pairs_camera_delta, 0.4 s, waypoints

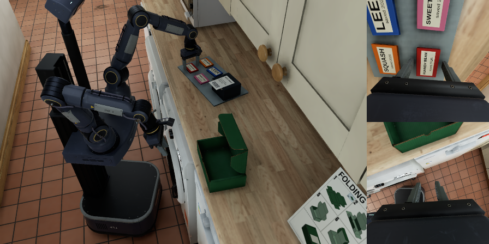R -76 112 1374, 35 68 64, -4 70 -72, 36. L 46 -331 1971, 4 72 69, -88 35 -31, 72. Base. Camera 1164, -5 -72 -69

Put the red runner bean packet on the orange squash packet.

R: position x=+0 y=+0 z=+0 | L: position x=+0 y=+6 z=+7 rotation rx=+0.0 ry=+0.1 rz=-0.1 | base forward=+0 left=+0 turn_left=+0.0
